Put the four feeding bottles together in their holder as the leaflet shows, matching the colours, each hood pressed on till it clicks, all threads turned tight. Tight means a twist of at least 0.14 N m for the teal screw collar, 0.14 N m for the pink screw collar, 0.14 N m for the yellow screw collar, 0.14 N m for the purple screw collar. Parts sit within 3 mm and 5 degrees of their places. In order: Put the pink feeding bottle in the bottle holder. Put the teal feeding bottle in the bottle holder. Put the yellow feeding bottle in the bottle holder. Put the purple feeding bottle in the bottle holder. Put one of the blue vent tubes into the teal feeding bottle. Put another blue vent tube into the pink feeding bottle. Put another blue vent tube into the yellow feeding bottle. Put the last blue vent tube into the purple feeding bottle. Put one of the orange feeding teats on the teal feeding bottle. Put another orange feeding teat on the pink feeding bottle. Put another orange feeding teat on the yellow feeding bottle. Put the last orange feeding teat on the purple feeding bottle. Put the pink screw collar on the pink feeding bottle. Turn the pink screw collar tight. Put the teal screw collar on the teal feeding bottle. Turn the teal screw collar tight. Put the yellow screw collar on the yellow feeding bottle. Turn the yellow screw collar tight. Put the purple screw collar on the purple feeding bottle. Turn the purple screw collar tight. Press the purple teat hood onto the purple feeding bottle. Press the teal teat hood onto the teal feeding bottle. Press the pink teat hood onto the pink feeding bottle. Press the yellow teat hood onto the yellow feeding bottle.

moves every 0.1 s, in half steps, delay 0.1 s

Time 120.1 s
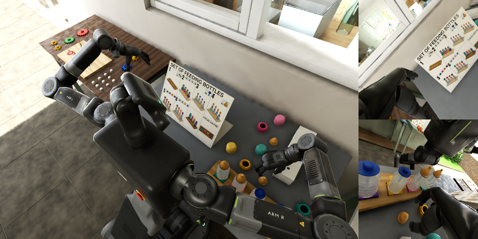C554 R571719333500600499400500502048t514515625i524578626m506579625r490540566l478540559e576656265 L429669461500600500411500453096t515512623i521394624m504394625r487393622l472396602e347654413

R500532500
R501512498
hold
hold
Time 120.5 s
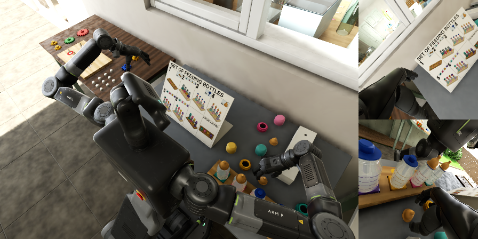C554 R571727333501600500400501504048t514515625i524578626m506579625r490540566l478540559e576659266 L429669461500600500411500453096t515512623i521394624m504394625r487393622l472396602e347654413

hold
hold
R500522500t501504500i500497500m500496500
R500542500t501505499i499496499m500498499r500500499
R500556500t500502500i500497500m500498500r499500500
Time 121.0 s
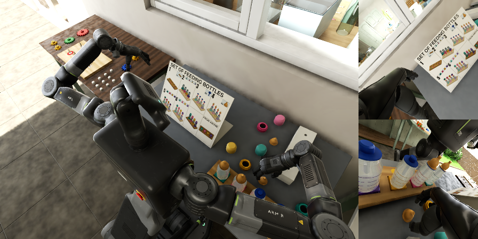C554 R571728333501600500400501504046t515516625i524577626m506578625r490540566l478540559e576659266 L429669461500600500411500453096t515512623i521394624m504394625r487393622l472396602e347654413

R502550501t500502500i500498500m500499500
R500534500t500506499i500497499m500496499r500500498l501500499
Rt500501500i500500499m500499500r501500500l501499500
R502504501502500501500t500499500i500501500
